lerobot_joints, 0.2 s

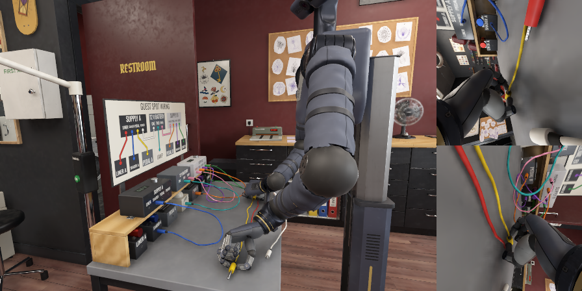R joints 0 16 -66 91 -48 -102 57, 305 -173 2, -1 -73 -68, 99 -8 7, 8, tips 16 30 106, 18 64 108, 7 43 74, -10 40 66, -21 39 60. L joints 7 47 -79 102 -36 -90 71, 305 341 1, 10 73 -68, -100 6 -8, 8, tips 16 -30 106, 18 -64 108, 7 -43 74, -10 -40 66, -22 -39 60. Torso joints 853. Base. Camera 180 901 435, 26 -95 -16, -96 -26 -3
{"right_j1.pos": 0.0, "right_j2.pos": 16.5, "right_j3.pos": -66.3, "right_j4.pos": 91.2, "right_j5.pos": -47.7, "right_j6.pos": -101.5, "right_j7.pos": 56.5, "right_grip.pos": 9, "right_thumb_x.pos": 15.8, "right_thumb_y.pos": 30.2, "right_thumb_z.pos": 105.9, "right_index_x.pos": 17.6, "right_index_y.pos": 63.9, "right_index_z.pos": 108.2, "right_middle_x.pos": 6.7, "right_middle_y.pos": 43.0, "right_middle_z.pos": 73.8, "right_ring_x.pos": -9.6, "right_ring_y.pos": 40.5, "right_ring_z.pos": 65.6, "right_little_x.pos": -21.0, "right_little_y.pos": 38.9, "right_little_z.pos": 59.8, "left_j1.pos": 6.8, "left_j2.pos": 47.4, "left_j3.pos": -78.8, "left_j4.pos": 102.4, "left_j5.pos": -36.1, "left_j6.pos": -90.0, "left_j7.pos": 70.7, "left_grip.pos": 8, "left_thumb_x.pos": 15.7, "left_thumb_y.pos": -30.5, "left_thumb_z.pos": 105.7, "left_index_x.pos": 17.9, "left_index_y.pos": -63.9, "left_index_z.pos": 108.0, "left_middle_x.pos": 6.6, "left_middle_y.pos": -43.2, "left_middle_z.pos": 74.0, "left_ring_x.pos": -9.9, "left_ring_y.pos": -40.3, "left_ring_z.pos": 65.7, "left_little_x.pos": -21.6, "left_little_y.pos": -39.5, "left_little_z.pos": 59.6, "t1.pos": 853.5, "forward.pos": 0.0, "left.pos": 0.0, "turn_left.pos": 0.0}

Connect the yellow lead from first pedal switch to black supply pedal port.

{"right_j1.pos": 0.0, "right_j2.pos": 16.6, "right_j3.pos": -66.3, "right_j4.pos": 90.9, "right_j5.pos": -47.7, "right_j6.pos": -101.3, "right_j7.pos": 56.8, "right_grip.pos": 7, "right_thumb_x.pos": 17.7, "right_thumb_y.pos": 31.8, "right_thumb_z.pos": 106.8, "right_index_x.pos": 18.1, "right_index_y.pos": 60.8, "right_index_z.pos": 108.2, "right_middle_x.pos": 6.7, "right_middle_y.pos": 43.0, "right_middle_z.pos": 74.0, "right_ring_x.pos": -9.6, "right_ring_y.pos": 40.5, "right_ring_z.pos": 65.6, "right_little_x.pos": -20.8, "right_little_y.pos": 38.8, "right_little_z.pos": 59.9, "left_j1.pos": 6.9, "left_j2.pos": 47.4, "left_j3.pos": -78.9, "left_j4.pos": 102.1, "left_j5.pos": -36.0, "left_j6.pos": -89.7, "left_j7.pos": 70.8, "left_grip.pos": 7, "left_thumb_x.pos": 17.7, "left_thumb_y.pos": -32.0, "left_thumb_z.pos": 106.7, "left_index_x.pos": 17.9, "left_index_y.pos": -61.4, "left_index_z.pos": 108.0, "left_middle_x.pos": 6.6, "left_middle_y.pos": -43.6, "left_middle_z.pos": 73.7, "left_ring_x.pos": -10.0, "left_ring_y.pos": -40.2, "left_ring_z.pos": 65.5, "left_little_x.pos": -21.0, "left_little_y.pos": -39.6, "left_little_z.pos": 59.0, "t1.pos": 852.7, "forward.pos": 0.1, "left.pos": 0.0, "turn_left.pos": 0.0}
